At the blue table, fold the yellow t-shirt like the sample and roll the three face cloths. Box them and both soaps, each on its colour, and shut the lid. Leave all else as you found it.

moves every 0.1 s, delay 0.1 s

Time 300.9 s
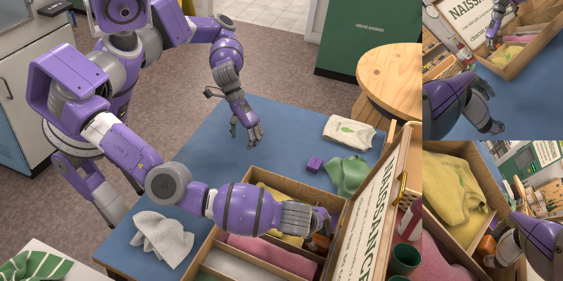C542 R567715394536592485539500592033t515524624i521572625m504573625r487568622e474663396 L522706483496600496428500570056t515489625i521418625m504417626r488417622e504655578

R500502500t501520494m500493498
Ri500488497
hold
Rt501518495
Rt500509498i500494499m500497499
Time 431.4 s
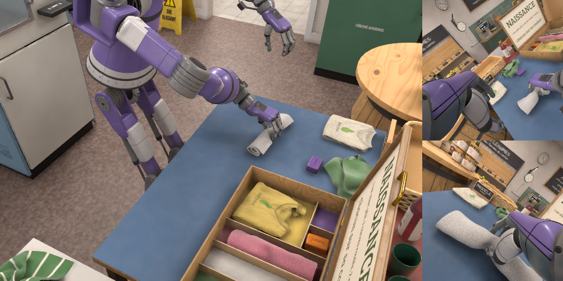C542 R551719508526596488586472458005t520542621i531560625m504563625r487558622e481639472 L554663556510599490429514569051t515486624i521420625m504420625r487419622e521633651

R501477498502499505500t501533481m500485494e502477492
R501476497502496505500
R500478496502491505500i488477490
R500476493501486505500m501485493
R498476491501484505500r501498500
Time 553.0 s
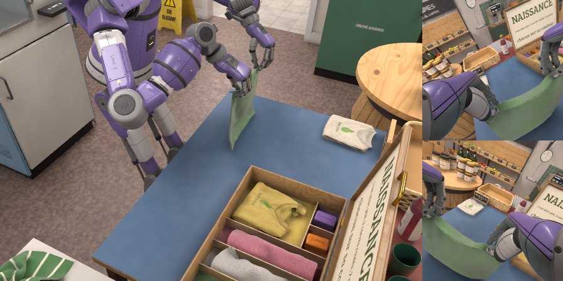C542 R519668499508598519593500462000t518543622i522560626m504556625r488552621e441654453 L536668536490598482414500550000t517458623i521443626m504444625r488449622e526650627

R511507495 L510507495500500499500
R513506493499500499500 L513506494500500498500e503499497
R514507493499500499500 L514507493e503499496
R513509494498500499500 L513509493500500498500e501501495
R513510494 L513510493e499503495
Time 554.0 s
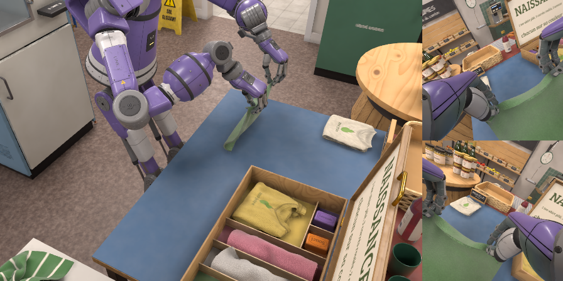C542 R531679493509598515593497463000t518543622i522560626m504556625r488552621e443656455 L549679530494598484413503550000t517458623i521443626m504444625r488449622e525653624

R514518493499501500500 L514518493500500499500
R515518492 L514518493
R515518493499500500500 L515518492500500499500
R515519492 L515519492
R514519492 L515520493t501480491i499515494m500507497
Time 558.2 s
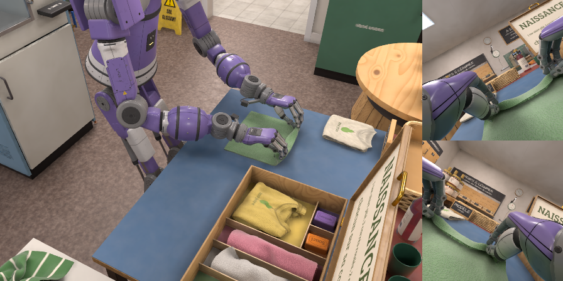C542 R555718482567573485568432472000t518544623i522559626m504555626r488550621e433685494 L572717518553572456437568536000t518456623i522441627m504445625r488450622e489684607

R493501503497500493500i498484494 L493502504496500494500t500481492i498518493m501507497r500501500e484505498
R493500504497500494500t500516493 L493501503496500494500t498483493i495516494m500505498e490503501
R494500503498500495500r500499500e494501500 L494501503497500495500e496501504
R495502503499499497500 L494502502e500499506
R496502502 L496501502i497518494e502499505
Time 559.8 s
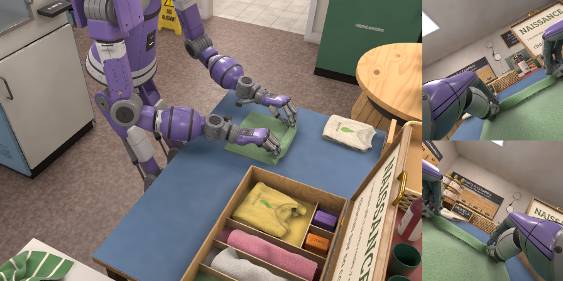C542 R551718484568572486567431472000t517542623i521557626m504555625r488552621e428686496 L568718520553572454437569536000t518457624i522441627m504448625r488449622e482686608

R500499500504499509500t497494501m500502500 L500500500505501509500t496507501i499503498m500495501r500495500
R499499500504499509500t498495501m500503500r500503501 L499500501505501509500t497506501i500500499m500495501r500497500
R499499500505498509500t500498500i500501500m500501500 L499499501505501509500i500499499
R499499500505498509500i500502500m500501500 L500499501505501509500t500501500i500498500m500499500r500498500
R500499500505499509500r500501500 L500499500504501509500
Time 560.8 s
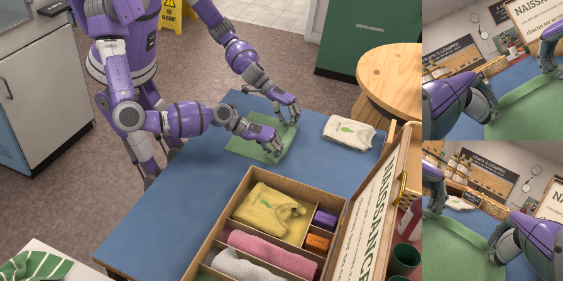C542 R549718484542591500585460467015t515532624i521562625m504561625r488562622e436674472 L567718521526590466421540547013t515468625i521439625m504439625r488439622e507673618

R500499500503500507500t500497500i500503500m500503500r500503500 L500499500504500507500t500503500i500497500m500497500r500496500
R500498501503500507500 L499499500504501507500t500502500i500499500r500498500
R499498500503500508500t501496500i500504500m500503500r500503500 L499498500505501507500t500504500i500496500m500496500r500496500
R499499501503500508500 L499498500505500507500t500502500i500498500m500499500r500499500
R499499501503500507500t500496500i500503500m500504500r500504500 L499499500504500507500t500504500i500496500m500496500r500496500
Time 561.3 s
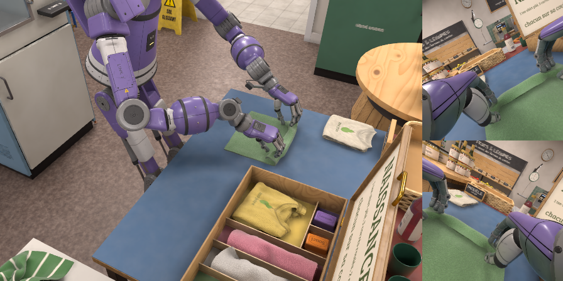C542 R548718485530595505590474465024t515528624i521566625m504566625r488566622e440670468 L566717521515595473418527550022t515472625i521435625m504435626r488434622e513668617

R500499501503500507500 L499499500504500507500t500502500i500499500m500499500r500499500
R500499501502499506500i500502500m500503500r500503500 L500499500503500505500t500504500i500497500m500496500r500497500
R500499501502499504500t500499500 L499499500502500504500
R499500500501500502500t500499500 Li500498500
L500499500501500501500
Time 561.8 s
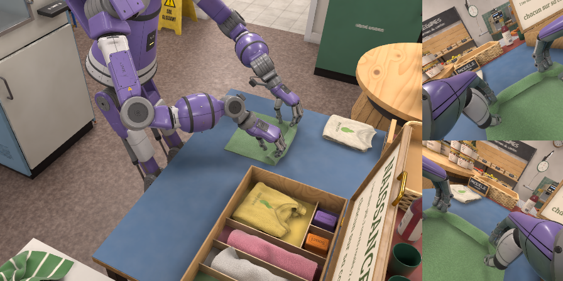C542 R548717485521597509592483465030t515525624i521569625m504570625r488570622e443668467 L565717521506597478416517551030t514476625i521431625m504430626r488431622e516666616

hold
hold
R500499500t500499500i500501500r500501500
Rt500497500i500503500m500502500r500502500 L499499500499500499500t501502500i500498500m500499500r500498500
R500498501499500499500 L499499499499500498500m500498500r500497500
R500498501499500498500t500497500i500503500m500503500r500502500 L499499499499500498500r500498500
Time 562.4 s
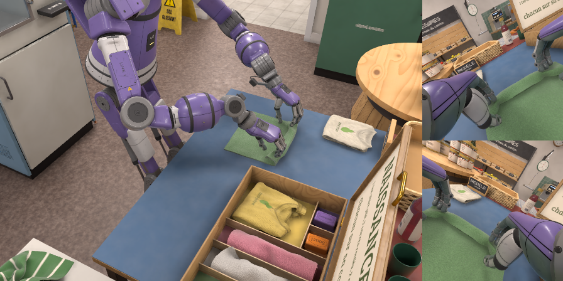C542 R548717485521597508592483464033t515523624i521571625m504571625r488571622e443668467 L565717521507597478416518551032t515477625i521430625m504430626r488429622e516666616

R500498502499500497500r500502500 L499498499498500498500t500502500i500497500m500498500r500497500
Rt500498500i500502500m500503500r500503500 L499498500498500498500i500498500r500498500
R500499501499500499500t500498500i500502500 L499499500t500503500i500497500m500497500r500497500
R501499501499500499500t500497500i500502500m500502500r500502500 L500499499500500499500i500499500m500498500r500499500
R501499501500500499500i500502500m500502500r500502499 L500499498t500503500i500497500m500497500r500497500
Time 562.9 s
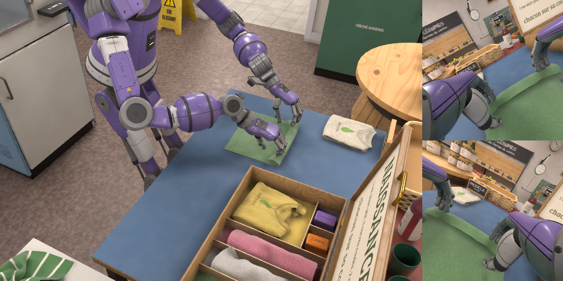C542 R548716486525597507591479465040t515520624i521574625m504575626r487575622e442669467 L565716521510596476416521550039t515480625i521426625m504426626r488425622e515667616

R501499501t501497500i500502500m500502500r500502500e501498498 L499498498i500499500m500499500r500499500
Ri500503500m500502500r500503500 Lt500503500i500497500m500497500r500497500
R501498501t500498500m500502500 L500499499499500499500t500502500m500498500r500499500
R501498501500500499500t500497500i500503500m501502500r500502500 L501499498t500503500i500497500m500497500r500497500
Rm501502500r500502500 L500499498
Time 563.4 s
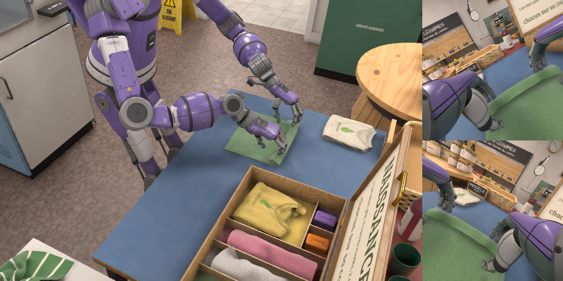C542 R548715486525596507591479465046t515516624i521578625m503578626r487578622e442668467 L565715520511596475417522550045t515483625i521423625m504423626r488423622e515667616

R501500500 Lt500503500i500498500m500498500r500497500
R501500500499500500500 L500499499
Li500499500
hold
R500500500
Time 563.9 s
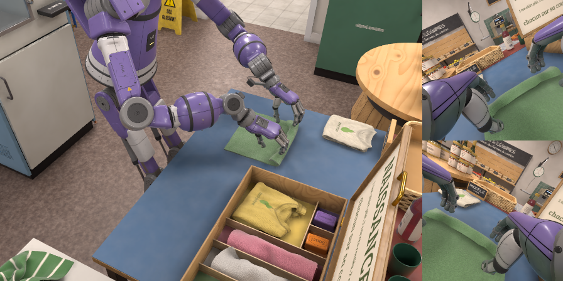C542 R549715487526596506591477465050t515514624i521580625m504579626r487580622e442669467 L565715520511596475417523550051t515486625i521421625m504420626r488419622e515667616

hold
R501500500t500498500i500502500m500502499r500502500 Lt500501500i500498500m500498500r500499500
R503500501 L501500498
R506500501501500501500t500498500i500502500m500502500r500502500 L503500495501500501500t500502500i500498500r500498500
R509500500t500497500i500503500m500503500r500503500 L506500492t500504500i500497500m501497500r500496500
R512500498501500502500 L508501491501500502500t500503500r500497500
R512505497t500497500i500502500m500503500r500502500 L509506492i500498500
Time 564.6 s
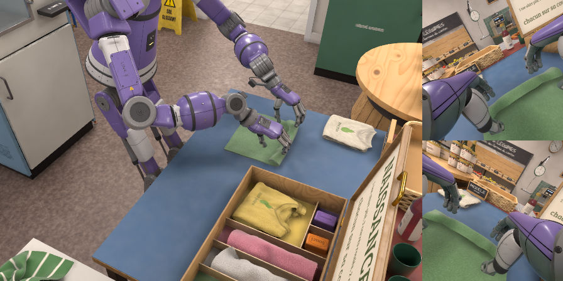C542 R551715487525596507591479465056t515512624i521582625m504582625r487583622e445668468 L566715518510596476416522550056t515489625i521418625m504418626r488417622e516667613

R512509495501500502500 L511509494501500502500m500499500
R507510497502500506500t500499500r500501500 L507510497504500505500
R504507498504500510500 L504507498506500509500e512489487
R502505499505500513500 L502505498507500512500e514486485
R502505499505500513500 L502505499508500512500
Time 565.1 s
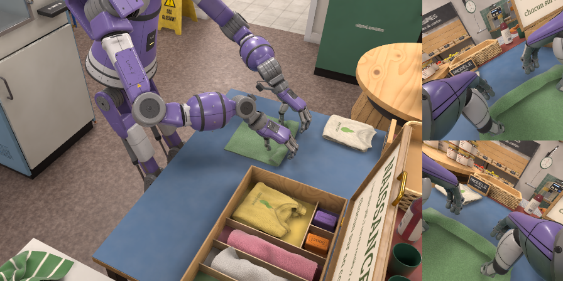C542 R555719486516598510593488464061t515509624i521584625m504585625r487585622e452666470 L570719515502598481415512551059t515490625i521416625m504416626r488415622e519665607

R502503499505500513500 L501503499508500512500
R500502500505500512500 L500502500507500511500
R496500502 L497499501
R493499504500500500500 L493499504500500500500
R490498505498500495500 L490499506497500495500
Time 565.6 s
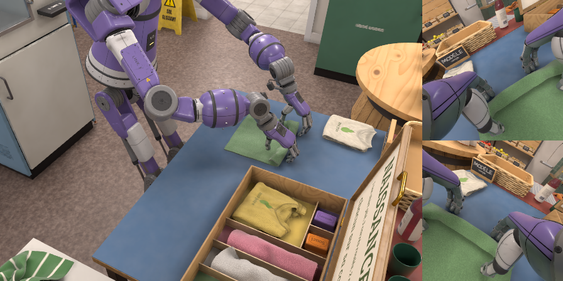C542 R555720486496598518593510464061t515509624i521584625m504585625r487585622e460661471 L569720515483598492415490552059t515490625i521416625m504416626r488415622e524660600

R489497505497500493500 L490497506496500493500
R490497505496500492500e481506493 L490497505495500492500
R490497505496500491500 L490497505495500492500
R490498505497500491500 L490497505495500492500
R490497505497500492500 L491496505495500493500
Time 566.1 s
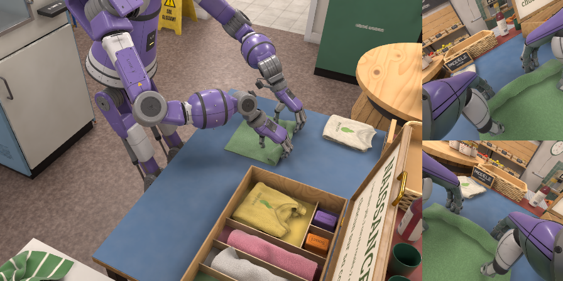C542 R549719488510599512593495464061t515509624i521584625m504585625r487585622e449666467 L564719518497599484415505552059t515490625i521416625m504416626r488415622e519664610

R491498505498500493500 L490499505496500494500
R490499505498500494500 L490499505496500495500
R491499505498500496500 L491499504497500496500
R491498505499500497500 L492499505498500497500
R493499503499500498500 L493500504499500498500
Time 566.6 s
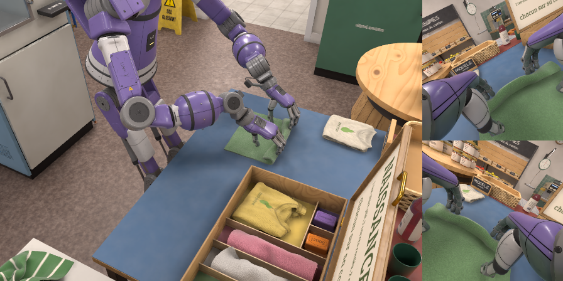C542 R545718490520598509592484464061t515509624i521584625m504585625r487585622e443669467 L560718520506597478415516551059t515490625i521416625m504416626r488415622e515667616

R494501502499500498500 L494500503e499499505
hold
hold
L500500500500500500500
hold
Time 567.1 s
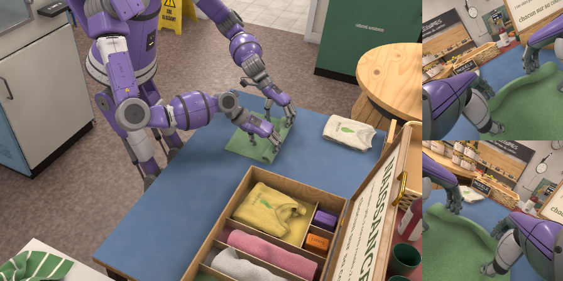C542 R543718491523597508592481464061t515509624i521584625m504585625r487585622e440670467 L558717521508597477416519551059t515490625i521416625m504416626r488415622e514667618

L499500500
R498500501 L498500501
R496500502 L496500502
R494500503501500501500 L494500503
R493500504 L493501504501500501500
R491500505500500502500 L492501504501500502500
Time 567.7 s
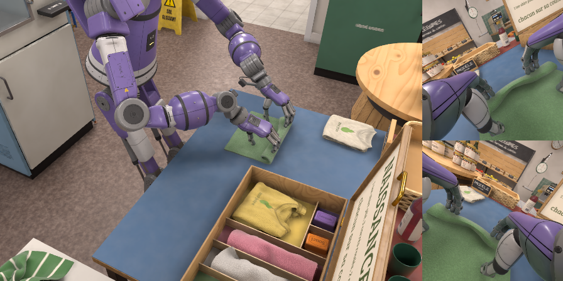C542 R542718492523597508592482464061t515509624i521584625m504585625r487585622e439670467 L556717522508597477416519551059t515490625i521416625m504416626r488415622e513668619

R491501505500500503500 L491501505501500502500
R491501505501500503500 L490501505502500502500
R491501504 L491501504502500502500
R494500502500500498500 L494500502499500499500
R497499501498500495500 L497498502496500495500
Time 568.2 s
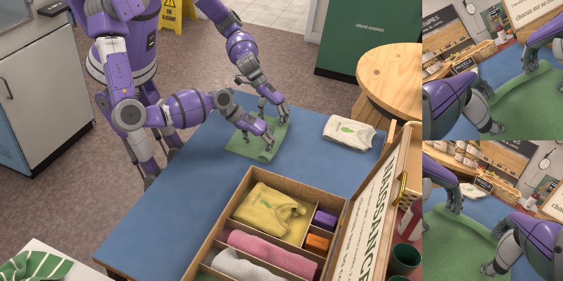C542 R537718495519598509592485464061t515509624i521584625m504585625r487585622e435670467 L551718524504598480415515551059t515490625i521416625m504416626r488415622e512668621

R499497501497500493500 L499496501496500494500
R500495501498500494500e494501499 L500496500497500495500
R501495500499500497500 L501496499498500497500
R502495499 L501496499
R502496499 L502495500
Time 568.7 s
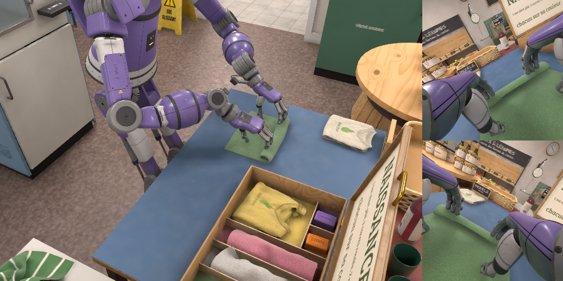C542 R537716495527596506591477465061t515509624i521584625m504585625r487585622e433671467 L551716524512596474417524550059t515490625i521416625m504416626r488415622e510669623

R501497499 L501496500
R500498500
hold
hold
hold
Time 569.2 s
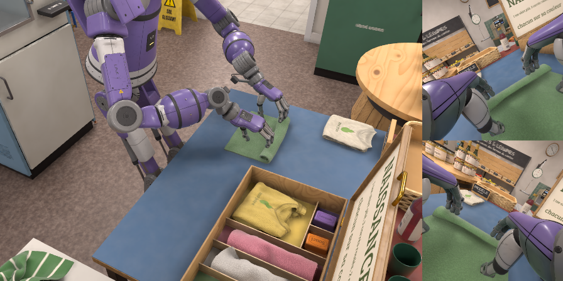C542 R537715495527596506591476465061t515509624i521584625m504585625r487585622e434671467 L551715524512596474417524550059t515490625i521416625m504416626r488415622e510669623

R503499498500500499500 L503499499500500499500
R506497496 L506497497
R510497495499500498500 L509497495499500499500
R513498494 L512498494499500498500
R515500492499500499500 L514499493
R516501492 L515501493e508496491
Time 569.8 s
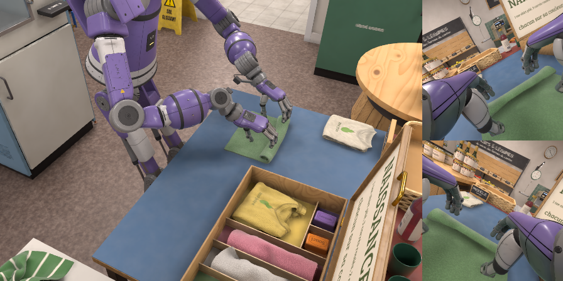C542 R542714492529595505590474465061t515509624i521584625m504585625r487585622e437670467 L556714522515595473417526550059t515490625i521416625m504416626r488415622e512669621

R516506492 L514506492
R514510493 L513510493500500501500
R509510496502500504500 L508510496502500505500
R504508498504500509500 L505508498505500508500
R503506499505500512500 L503506499507500511500
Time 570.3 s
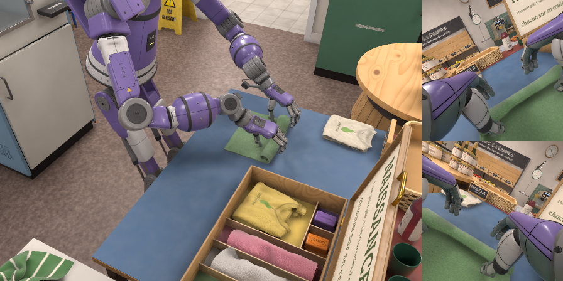C542 R548717489528596506590476465061t515509624i521584625m504585625r487585622e442670468 L561717519512596474417524550059t515490625i521416625m504416626r488415622e514668616

R502506499505500513500 L502506499507500512500
R501505499505500513500 L501504499507500512500
R501503499505500513500e519488497 L501503499508500511500
R501501500505500512500 L501502499507500511500
R500500500504500510500 L500501500506500509500
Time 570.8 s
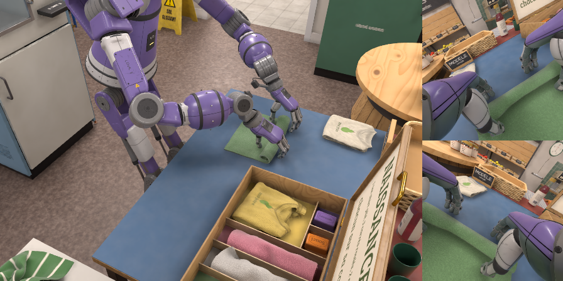C542 R548720489503599515593502464061t515509624i521584625m504585625r487585622e453664467 L562720519490599488414498551059t515490625i521416625m504416626r488415622e521662608

R495501502 L495500502
R492499504500500500500 L492498504500500500500
R490498505498500494500 L490498506497500495500
R490496505496500490500 L490497506494500491500
R489496505495500489500 L489497506494500490500
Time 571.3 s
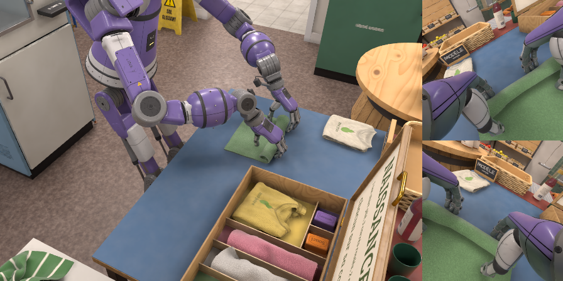C542 R545720491502599516593504464061t515509624i521584625m504585625r487585622e449665466 L559719521489599489414496551059t515490625i521416625m504416626r488415622e520664612

R489496505495500489500 L490496505493500490500e490506519
R490496506496500489500 L490496505494500490500
R490497505496500490500 L490497505494501491500
R490498505497500492500 L490497505495500492500
R490499504498500494500 L490498505496500494500
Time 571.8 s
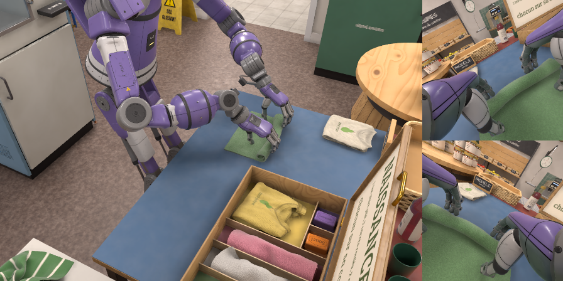C542 R541718493519598509592485464061t515509624i521584625m504585625r487585622e440668466 L554718523504598479415515551059t515490625i521416625m504416626r488415622e515666619

R491499505498500495500 L491499505498500496500
R491499505 L491500505498500497500
R491500505499500498500 L491500505
R491500505 L490500504
R491501505e494499498 L491500504
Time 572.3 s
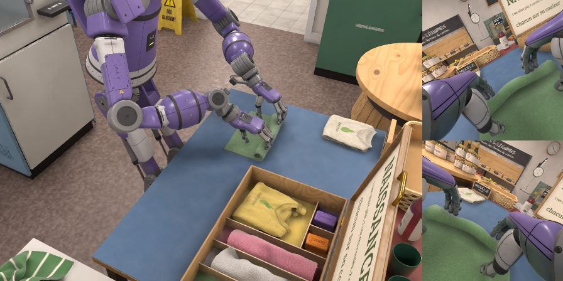C542 R536717495527596506591477465061t515509624i521584625m504585625r487585622e432671467 L549717525512596474417524550059t515490625i521416625m504416626r488415622e510669625

R491500504 L491501504
R491500504501500501500 L492501505
R491501505501500502500 L491501505501500501500
R491501504 L491500505501500502500
R491501505501500502500 L491501504502500502500
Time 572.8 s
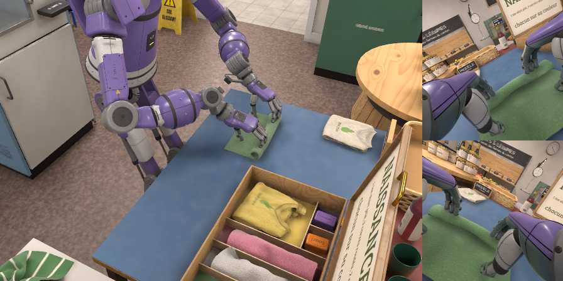C542 R532717497526596507591478464061t515509624i521584625m504585625r487585622e430671466 L545717527512596475417523550059t515490625i521416625m504416626r488415622e508669627

R492501504501500502500 L492501504502500502500
R493501504501500503500 L492501504501500502500
R494501504 L493501504501500502500
R495500503 L495501503
R497500501500500501500 L497500501
